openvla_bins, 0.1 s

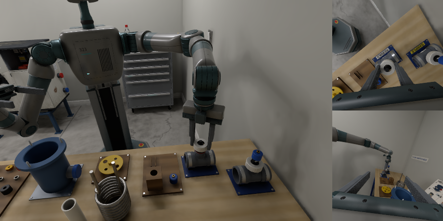R -521 -48 644, 99 10 -11, -14 41 -90, 128. L 129 124 640, 5 85 53, 91 18 -37, 52. Base. Camera 568, -5 -85 -53

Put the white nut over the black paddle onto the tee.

128 128 128 128 128 128 255 128 131 130 128 128 128 96 128 128 128
